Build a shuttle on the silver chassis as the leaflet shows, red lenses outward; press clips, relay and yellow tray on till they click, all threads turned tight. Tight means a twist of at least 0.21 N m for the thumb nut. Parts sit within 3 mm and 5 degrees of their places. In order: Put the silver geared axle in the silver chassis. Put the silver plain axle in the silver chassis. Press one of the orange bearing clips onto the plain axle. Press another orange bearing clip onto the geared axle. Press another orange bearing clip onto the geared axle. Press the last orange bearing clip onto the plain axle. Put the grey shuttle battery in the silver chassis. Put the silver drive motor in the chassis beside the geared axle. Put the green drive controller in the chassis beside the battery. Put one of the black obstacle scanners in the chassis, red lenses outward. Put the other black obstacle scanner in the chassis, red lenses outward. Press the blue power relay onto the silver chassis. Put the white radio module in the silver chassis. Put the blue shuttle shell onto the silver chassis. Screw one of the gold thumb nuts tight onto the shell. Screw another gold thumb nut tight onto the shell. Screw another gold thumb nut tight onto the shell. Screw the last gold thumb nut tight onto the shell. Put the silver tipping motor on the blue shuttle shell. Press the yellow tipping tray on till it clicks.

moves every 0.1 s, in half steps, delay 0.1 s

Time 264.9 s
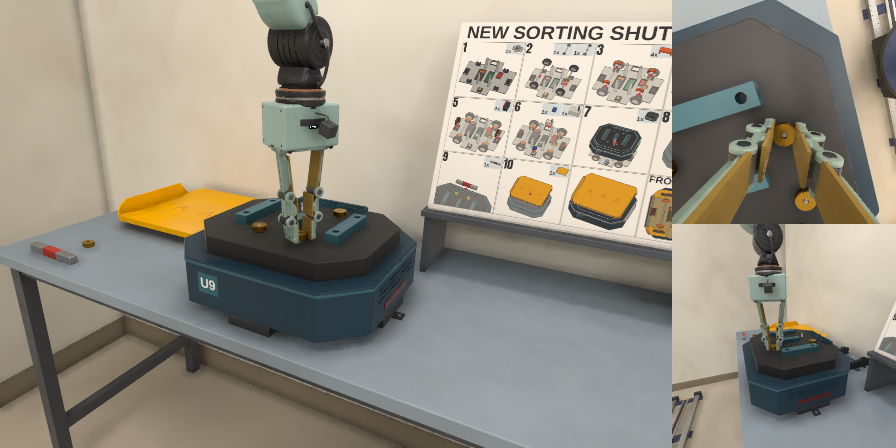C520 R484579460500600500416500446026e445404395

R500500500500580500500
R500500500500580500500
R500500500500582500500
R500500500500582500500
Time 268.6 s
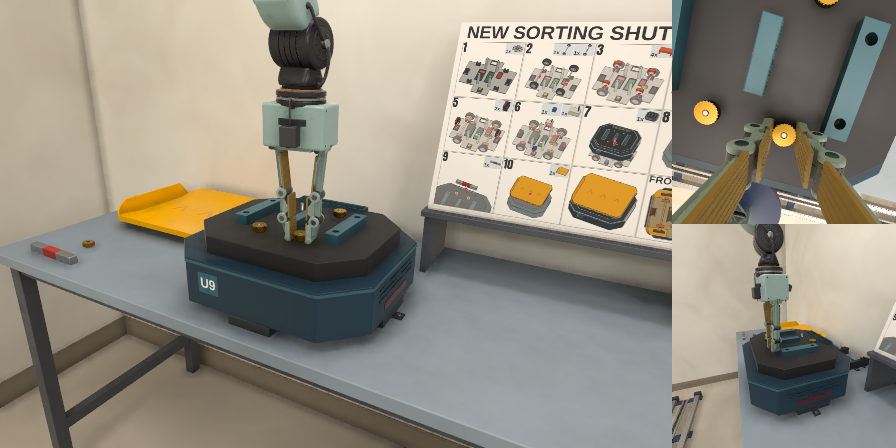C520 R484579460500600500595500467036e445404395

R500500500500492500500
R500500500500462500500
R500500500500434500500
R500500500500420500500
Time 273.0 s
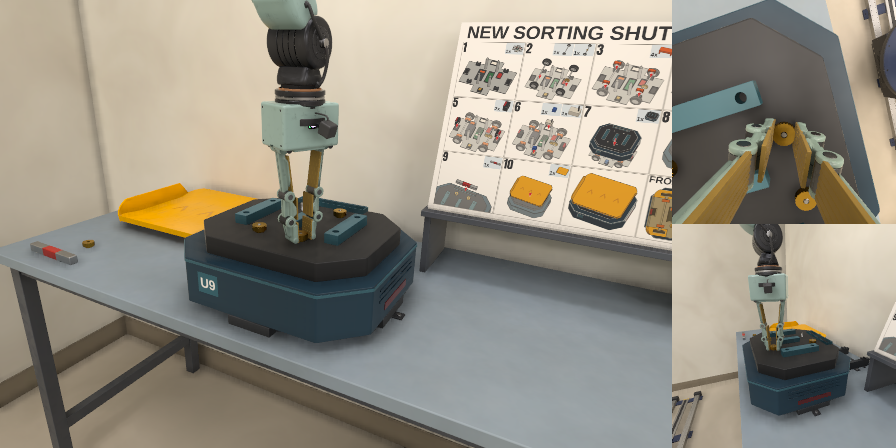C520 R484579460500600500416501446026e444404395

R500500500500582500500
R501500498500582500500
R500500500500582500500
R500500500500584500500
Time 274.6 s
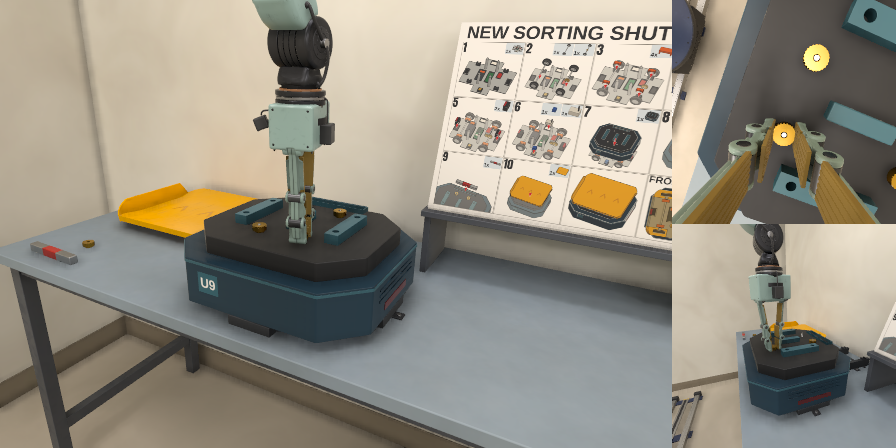C520 R484579460500600500530500595026e445404395

R500500500502582501500
R500500500500582500500
R500500500500582500500
R500500500500584500500
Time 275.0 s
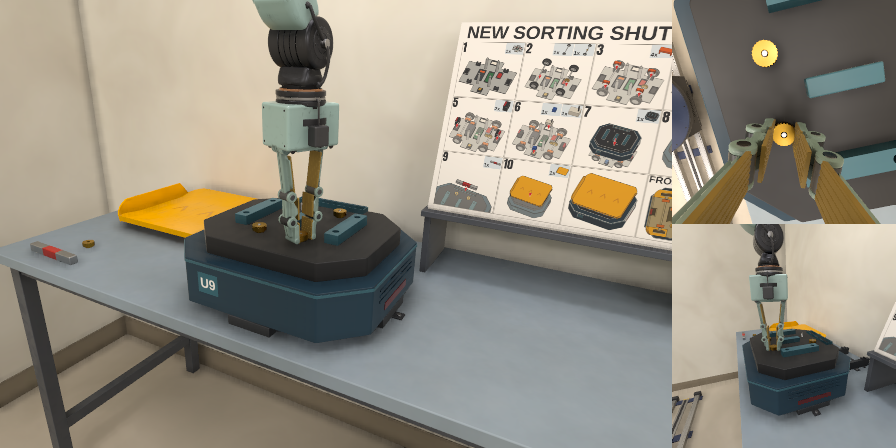C520 R484579460500600500580500561026e445404395

R500500500500582500500
R500500500500582500500
R500500500500582500500
R500500500500582500500
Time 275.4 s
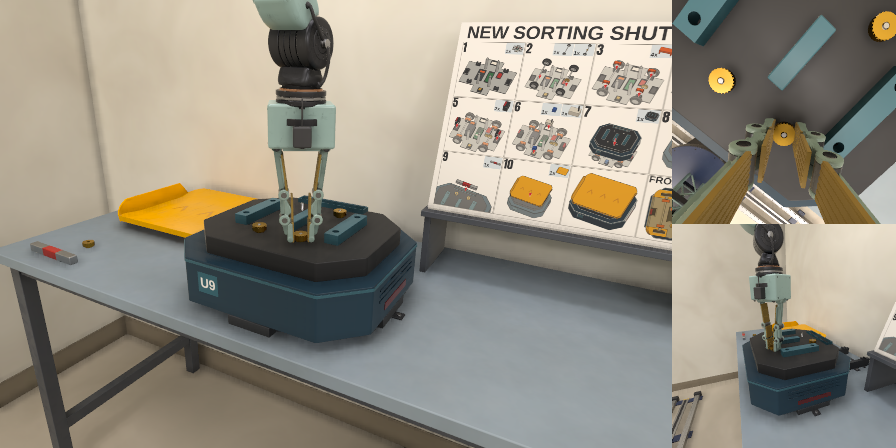C520 R484579460500600500600500504026e445404395

R500500500500564500500
R500500500500530500500
R500500500500508500500
hold
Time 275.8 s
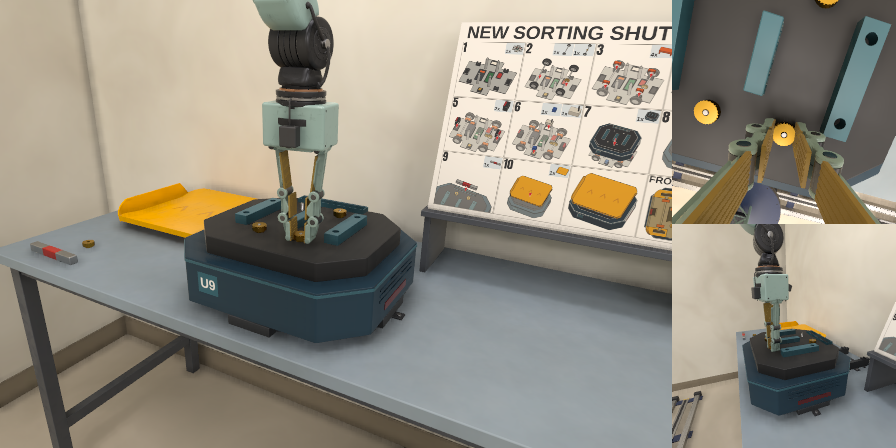C520 R484579460500600500595500468026e445404395

hold
R500500500500500500510
hold
hold
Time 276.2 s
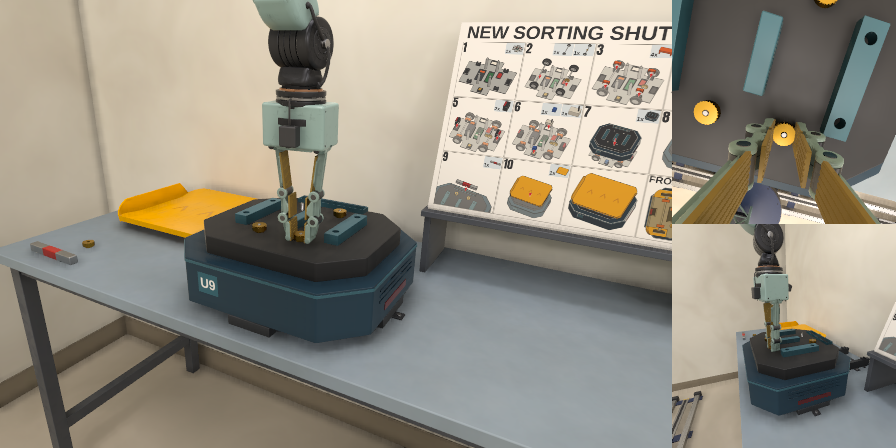C520 R484579460500600500594500467030e445404395

hold
R500500500500480500500
R500500500500448500500
R500500500500426500500
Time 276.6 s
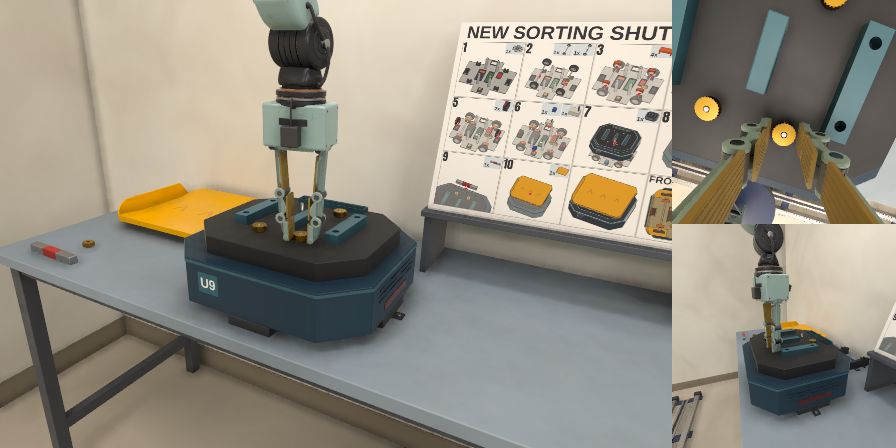C520 R484579460500600500597500477036e445404395

R500500500500418500500
R500500500500418500500
R500500500500418500500
R500500500500418500500
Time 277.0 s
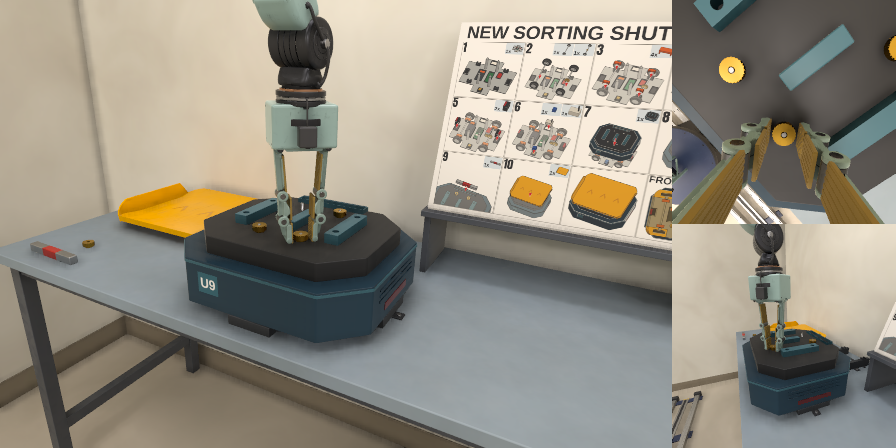C520 R484579460500600500593500536036e445404395

R500500500500418500500
R500500500500418500500
R500500500500418500500
R500500500500418500500
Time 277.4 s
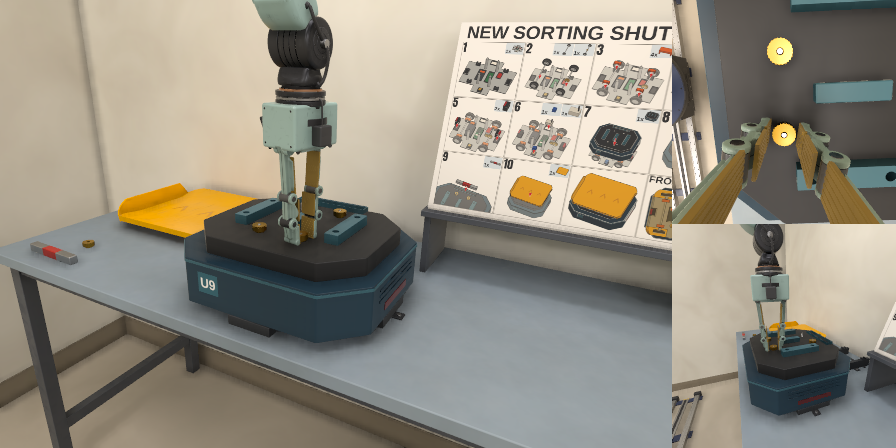C520 R484579460500600500555500583036e445404395

R500500500500418500500
R500500500500418500500
R500500500500418500500
R500500500500418500500
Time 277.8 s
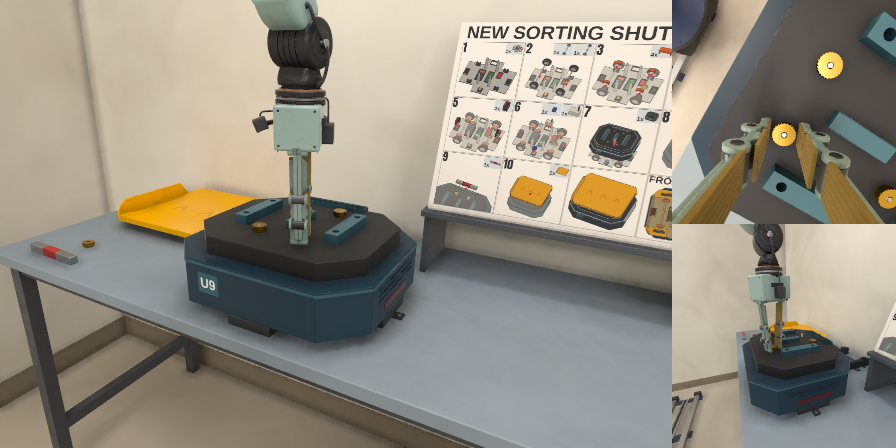C520 R484579460500600500498500600036e445404395

R500500500500418500500
R500500500500418500500
R500500500500418500500
R500500500500418500500
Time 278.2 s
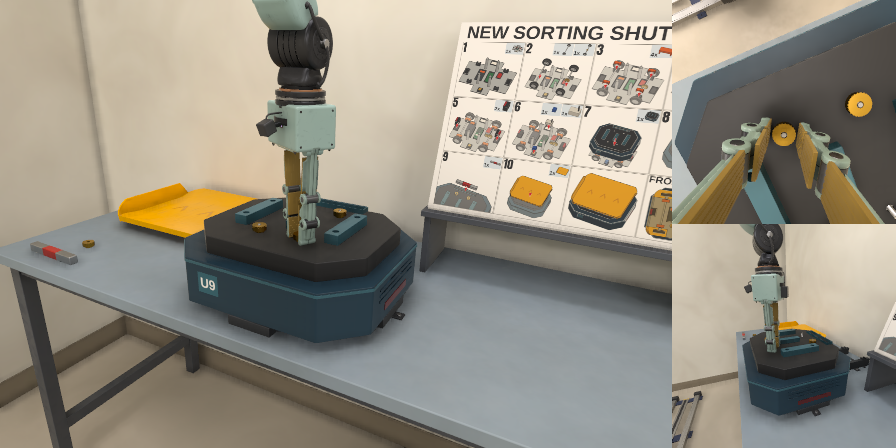C520 R484579460500600500440500580036e445404395

R500500500500418500500
R500500500500418500500
R500500500500418500500
R500500500500420500500
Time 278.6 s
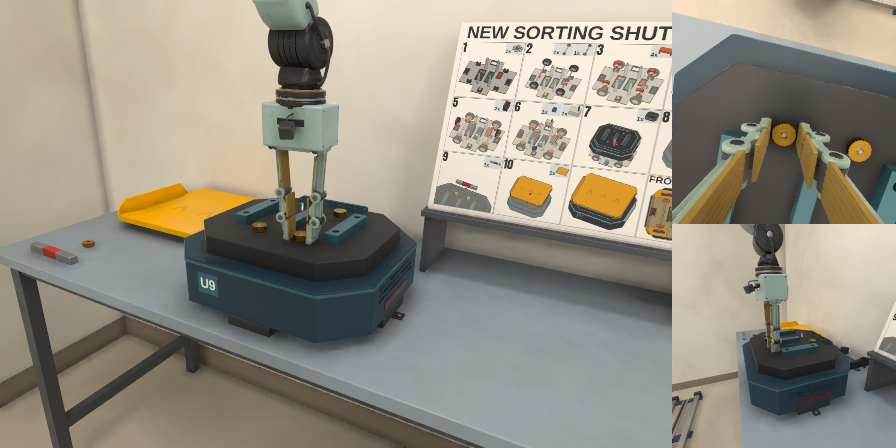C520 R484579460500600500405500531036e445404395

R500500500500418500500
R500500500500418500500
R500500500500418500500
R500500500500418500500
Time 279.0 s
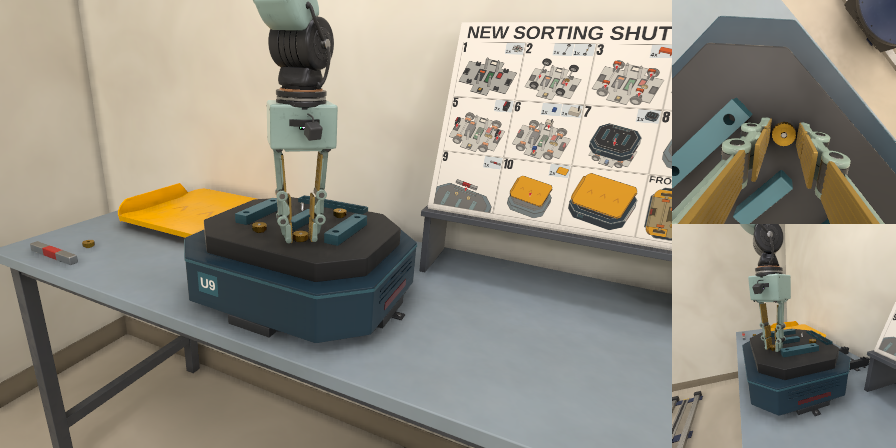C520 R484579460500600500404500471036e445404395

R500500500500418500500
R500500500501418498500
R500500500501418498500
R500498500500420500477
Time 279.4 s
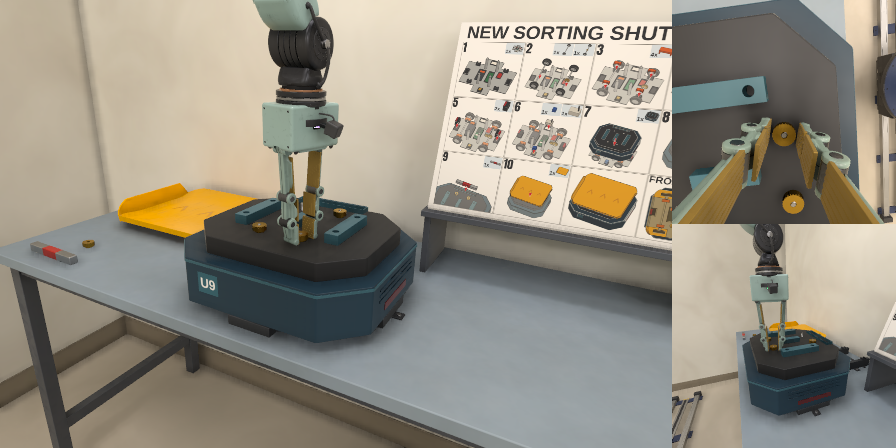C520 R484579460500600500438500421036e445404395

R500500500500444500500
R500500500500474500500
hold
hold
